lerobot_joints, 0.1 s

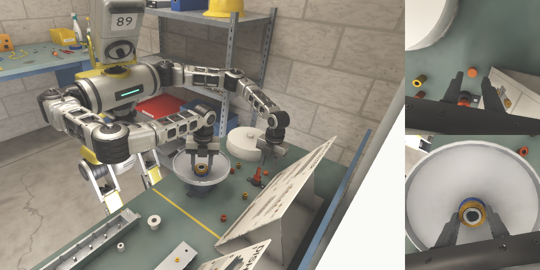R joints 91 3 -92 86 -89 88 -48, 403 66 99, 0 0 -100, 76 65 0, 47. L joints 89 41 -100 66 93 -80 -64, 553 301 47, 0 0 -100, 100 2 0, 34. Torso joints 421. Base. Camera 824 -459 668, -53 65 -54, 76 65 4
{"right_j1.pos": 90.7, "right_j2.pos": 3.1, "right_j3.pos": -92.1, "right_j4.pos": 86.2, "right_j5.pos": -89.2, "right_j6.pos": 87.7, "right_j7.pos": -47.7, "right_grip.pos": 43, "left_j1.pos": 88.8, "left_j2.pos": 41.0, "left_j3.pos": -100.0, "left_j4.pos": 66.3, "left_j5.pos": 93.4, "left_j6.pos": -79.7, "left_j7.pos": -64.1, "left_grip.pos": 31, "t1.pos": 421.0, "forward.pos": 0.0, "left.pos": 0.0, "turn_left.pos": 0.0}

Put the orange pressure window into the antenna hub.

{"right_j1.pos": 90.7, "right_j2.pos": 3.1, "right_j3.pos": -92.2, "right_j4.pos": 86.2, "right_j5.pos": -89.2, "right_j6.pos": 87.7, "right_j7.pos": -31.4, "right_grip.pos": 34, "left_j1.pos": 87.4, "left_j2.pos": 40.7, "left_j3.pos": -100.0, "left_j4.pos": 65.7, "left_j5.pos": 93.0, "left_j6.pos": -78.5, "left_j7.pos": -64.3, "left_grip.pos": 31, "t1.pos": 420.9, "forward.pos": 0.0, "left.pos": 0.0, "turn_left.pos": 0.0}
